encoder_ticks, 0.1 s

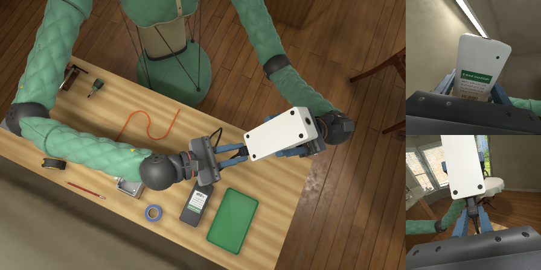R joints 80 38 -64 93 -46 44 -49, 867 -1 376, 9 98 -17, 100 -9 1, 23. L joints 55 13 -14 87 129 -62 130, 873 70 468, -8 -89 46, -100 9 0, 70. Torso joints 570. Camera 967 -141 1041, -26 10 -96, 34 94 0
2959,2482,1316,3103,1521,2548,1490,23,2671,2195,1892,3033,3512,1342,3529,70,570

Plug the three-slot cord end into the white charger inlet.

2965,2479,1315,3102,1519,2547,1496,0,2670,2194,1892,3034,3512,1343,3529,60,570
